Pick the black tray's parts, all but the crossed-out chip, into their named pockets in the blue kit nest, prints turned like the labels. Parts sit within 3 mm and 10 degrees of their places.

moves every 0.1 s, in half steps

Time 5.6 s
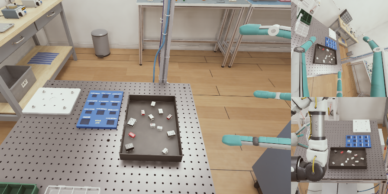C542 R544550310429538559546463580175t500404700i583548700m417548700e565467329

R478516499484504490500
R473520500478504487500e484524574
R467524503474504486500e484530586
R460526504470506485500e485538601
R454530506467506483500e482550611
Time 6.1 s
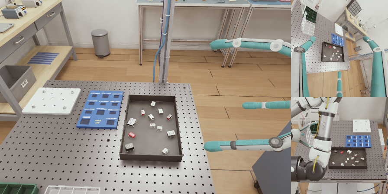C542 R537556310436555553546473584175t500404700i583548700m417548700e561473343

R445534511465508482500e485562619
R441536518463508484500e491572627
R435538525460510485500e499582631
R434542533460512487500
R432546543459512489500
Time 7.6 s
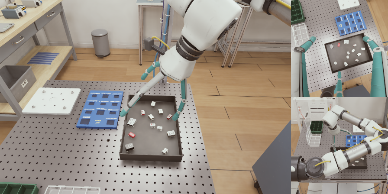C542 R503597352461591515572520567175t500404700i583548700m417548700e583529410

R500556578494514501500
R504546566496512499500
R507538553496510499500
R506526538
R506516522
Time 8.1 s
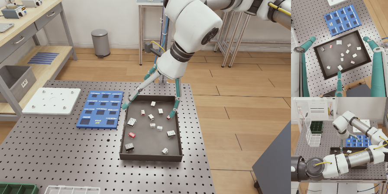C542 R504606364462591515577522561175t500404700i583548700m417548700e595538415

hold
hold
hold
R503496497500502500500
hold
B504502500
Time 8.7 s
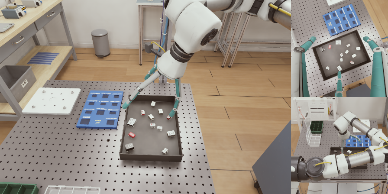C542 R504607365462591515577522560175t500404700i583548700m417548700e596539415

B513505500
B519507500
B516506500
hold
hold
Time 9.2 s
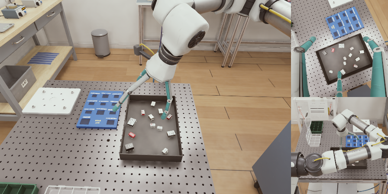C542 R497607363463592515577521560175t500404700i583548700m417548700e589539413

hold
hold
hold
hold
hold
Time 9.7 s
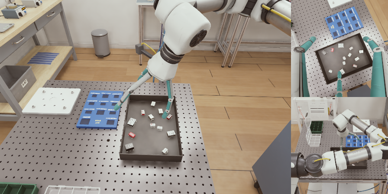C542 R498607364463591515577522560175t500404700i583548700m417548700e590539413

R503486497t500505500i496498500m504498500
R503476497t500510500i491495500m509495500
R505458497503496505500t500512500i490494500m510494500
R511446496507492508500t500511500i491494500m509495500
R524438493515478507500t500511500i491495500m510495500
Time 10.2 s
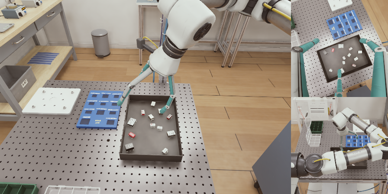C542 R498603363461591515576522561156t500416700i573542700m427542700e591538413

R539440488522462505500t500511500i490495500m510495500
R552452485526444491500t500511500i490495500m509494500
R561466482527434477500t500511500i490494500m509494500
R561480482526426463500t500511500i491494500m509494500
R561490482522422454500t500511500i490494500m510495500
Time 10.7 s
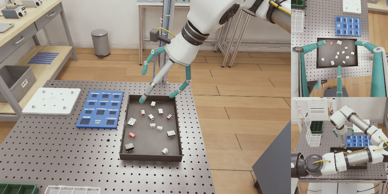C542 R508592361460590516550507586120t500434700i558533700m442533700e595539414

R559494482516420446500t500511500i490494500m510495500
R559494484508420442500t500511500i490494500m510494500e473482490
R550496486499428436500t500512500i490494500m510494500
R539496488491440437500t500512500i490494500m510494500
R524498491489458447500t500512500i490494500m510494500
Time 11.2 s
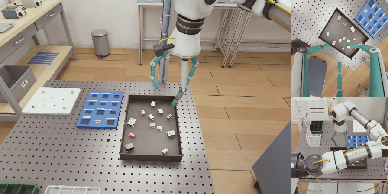C542 R522592358493599508492491599084t500453700i542524700m457525700e588534412

R513498495491476463500t500512500i489494500m510494500
R507498495496490481500t500512500i489494500m511494500
R507498497t500512500i489494500m511494500
Rt500506500i495497500m510494500
R502498498500500500500t500504500i495497500m505497500
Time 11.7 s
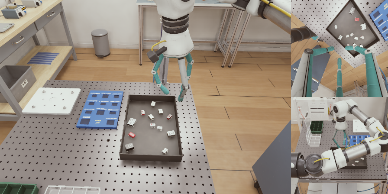C542 R526592357514599504477500597046t500472700i526515700m474515700e582533410

Rt500505499i495497499m504497499
Rt500512497i486492496m512493496
Rt500499500i499500500m501500500
Rt500496501i503502501m497502501
hold
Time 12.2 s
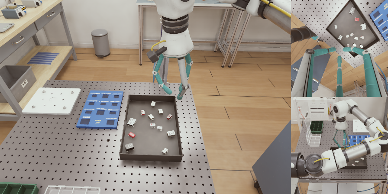C542 R526592357514599503476500597029t500478699i518510698m483510698e582533410

hold
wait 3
R503496495
R505494495
hold
R503496497
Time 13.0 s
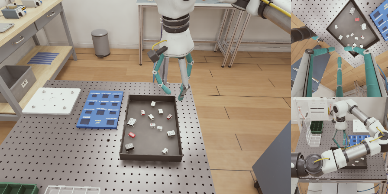C542 R526592357514599503476500597037t500475700i522513699m478513699e582533410

hold
hold
R503502497
R503510497e501532504
R502526498e499560506
R500542498e495582505
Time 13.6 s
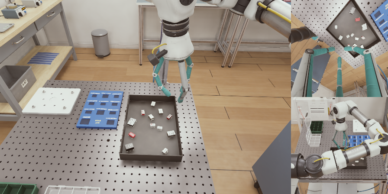C542 R526594356514599503476500597037t500475700i522513699m478513699e582537410

R500556500e495590505
R500564498e495592505
R503562497e497588505
R503560497e497584503
R503552497e497580503
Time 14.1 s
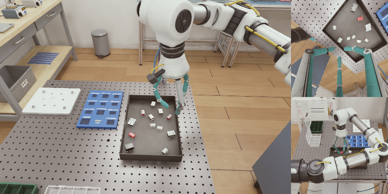C542 R526608356514599503476500597037t500475700i522513699m478513699e580556411

R502552498e497578503
R500552498e497576503
R502546498500500498500e497566503
R503540497e497558503
R503538497e497558503
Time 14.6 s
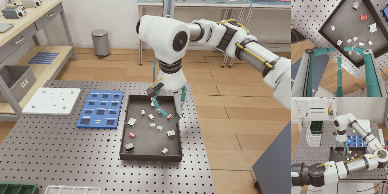C542 R526620356515599503476500597037t500475700i522513699m478513699e577571411

R503538497500500500500e499558504
R502536498e501554504
R502530498e501546504
R503520497e501540506
R503508497500500502500
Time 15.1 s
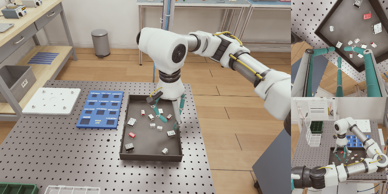C542 R526627357515599503477500597037t500475700i522513699m478513699e576582412

hold
hold
hold
hold
Rt500494500i492495500m508495500
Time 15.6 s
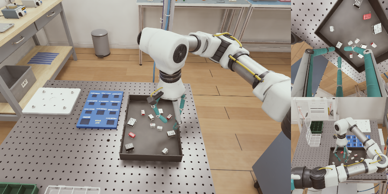C542 R526627356514599503477500597037t500475700i522513699m478513699e576583412

Ri488493500m512493500
hold
hold
Rm502499500
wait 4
R502508498
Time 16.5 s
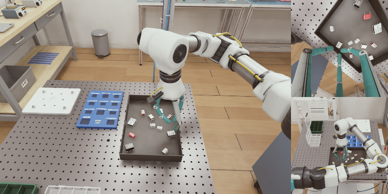C542 R526627356514599503477500597023t500469700i510506699m490506699e576584412

R502520500
R502538502
R502550502
R500556500
R502556498
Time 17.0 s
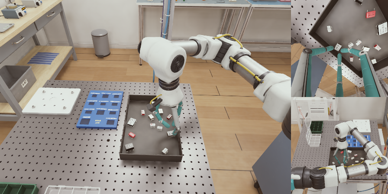C542 R526635357514599503477500597023t500469700i510506699m490506699e579585413

R500540498
R500522498
hold
hold
hold
Rt500503500i498499500m502499500
